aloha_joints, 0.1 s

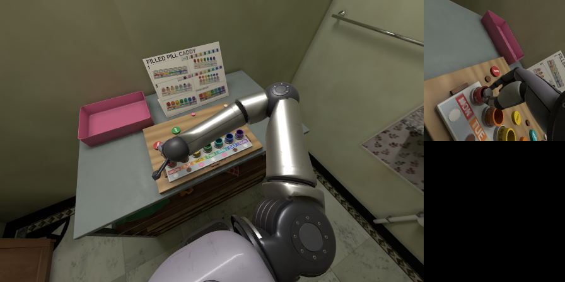R joints 106 38 66 129 50 64 -93, 432 4 87, 2 0 -100, 96 29 2, 9, tips 13 23 105, 13 53 106, 5 37 60, -8 34 53. Torso joints 769. Base. Head -26 55. Camera 116 -33 591, 51 -25 -82, -44 -90 0
[1.847, 0.670, 1.149, 2.250, 0.880, 1.110, -1.627, 0.11, 0.013, 0.023, 0.105, 0.013, 0.053, 0.106, 0.005, 0.037, 0.060, -0.008, 0.034, 0.053, 0.769, 0.000, 0.000, 0.000, -0.456, 0.960]

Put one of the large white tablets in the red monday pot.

[1.847, 0.670, 1.149, 2.250, 0.880, 1.110, -1.627, 0.09, 0.013, 0.024, 0.105, 0.013, 0.052, 0.106, 0.005, 0.037, 0.060, -0.008, 0.034, 0.052, 0.769, 0.000, 0.000, 0.000, -0.455, 0.959]
